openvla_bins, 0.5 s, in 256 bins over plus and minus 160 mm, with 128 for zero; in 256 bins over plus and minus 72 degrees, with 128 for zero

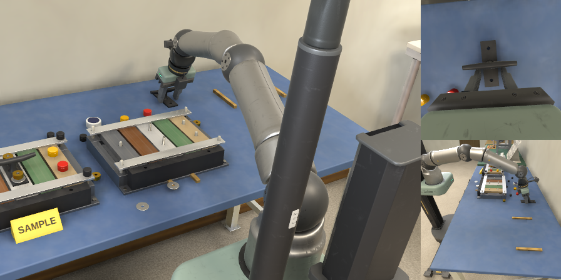R -132 -136 1714, -29 64 71, 82 -22 53, 46. Base. Camera 1592, 11 -85 -52

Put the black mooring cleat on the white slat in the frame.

128 130 129 128 128 128 48 128 128 128
